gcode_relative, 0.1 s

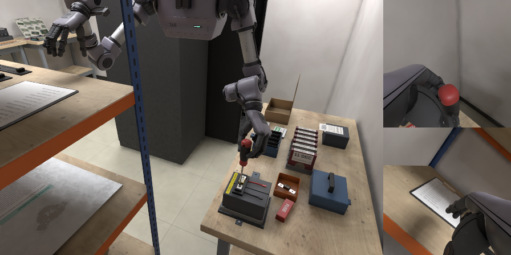R 536 -223 543, 26 -1 -97, 97 5 26, 96, tips 15 -12 123, 26 105 124, 5 106 125, -16 106 122, -40 102 103. L 489 393 276, 41 -25 -88, -52 -85 0, 24, tips 16 -27 124, 22 -67 125, 5 -66 124, -12 -43 56, -28 -40 51. Base. Camera 1145 476 755, -79 -33 -52, -39 92 0

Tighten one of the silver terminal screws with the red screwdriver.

T2 G91 G1 X0.1 Y-0.4 Z0.8 A0.1 B0.2 C-10.1 S9.8
